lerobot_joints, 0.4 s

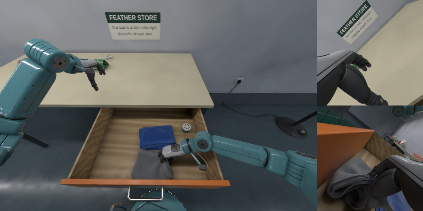R joints 48 42 -78 109 82 -37 -41, 328 -30 687, -12 25 -96, 4 97 25, 3, tips 20 36 124, 22 56 125, 4 51 123. L joints 63 44 -30 107 40 -85 33, 618 289 962, 17 0 -98, -98 0 -17, 89, tips 15 5 124, 22 -99 125, 4 -99 125. Torso joints 217. Base. Head 0 49. Camera 185 0 1268, 66 0 -75, 0 -100 0
{"right_j1.pos": 47.5, "right_j2.pos": 42.1, "right_j3.pos": -78.2, "right_j4.pos": 109.1, "right_j5.pos": 82.1, "right_j6.pos": -36.6, "right_j7.pos": -41.1, "right_grip.pos": 3, "right_thumb_x.pos": 20.3, "right_thumb_y.pos": 36.3, "right_thumb_z.pos": 124.5, "right_index_x.pos": 21.6, "right_index_y.pos": 56.5, "right_index_z.pos": 125.3, "right_middle_x.pos": 3.7, "right_middle_y.pos": 51.5, "right_middle_z.pos": 123.2, "left_j1.pos": 62.7, "left_j2.pos": 44.5, "left_j3.pos": -30.3, "left_j4.pos": 106.8, "left_j5.pos": 39.8, "left_j6.pos": -85.3, "left_j7.pos": 33.3, "left_grip.pos": 92, "left_thumb_x.pos": 14.6, "left_thumb_y.pos": 5.0, "left_thumb_z.pos": 124.4, "left_index_x.pos": 21.5, "left_index_y.pos": -98.5, "left_index_z.pos": 125.2, "left_middle_x.pos": 3.8, "left_middle_y.pos": -98.7, "left_middle_z.pos": 125.5, "t1.pos": 217.2, "forward.pos": 0.0, "left.pos": 0.0, "turn_left.pos": 0.0, "pan.pos": 0.1, "tilt.pos": 48.8}

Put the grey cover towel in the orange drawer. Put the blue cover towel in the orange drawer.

{"right_j1.pos": 45.1, "right_j2.pos": 43.9, "right_j3.pos": -77.8, "right_j4.pos": 106.0, "right_j5.pos": 87.3, "right_j6.pos": -35.0, "right_j7.pos": -50.1, "right_grip.pos": 0, "right_thumb_x.pos": 19.4, "right_thumb_y.pos": 68.5, "right_thumb_z.pos": 109.2, "right_index_x.pos": 19.5, "right_index_y.pos": 35.4, "right_index_z.pos": 115.3, "right_middle_x.pos": 4.5, "right_middle_y.pos": 44.6, "right_middle_z.pos": 119.4, "left_j1.pos": 62.7, "left_j2.pos": 44.5, "left_j3.pos": -30.4, "left_j4.pos": 106.8, "left_j5.pos": 39.8, "left_j6.pos": -85.3, "left_j7.pos": 33.3, "left_grip.pos": 92, "left_thumb_x.pos": 14.7, "left_thumb_y.pos": 4.9, "left_thumb_z.pos": 124.4, "left_index_x.pos": 21.5, "left_index_y.pos": -98.5, "left_index_z.pos": 125.2, "left_middle_x.pos": 3.8, "left_middle_y.pos": -98.9, "left_middle_z.pos": 125.5, "t1.pos": 217.2, "forward.pos": -0.1, "left.pos": -0.2, "turn_left.pos": 0.0, "pan.pos": 0.2, "tilt.pos": 48.8}
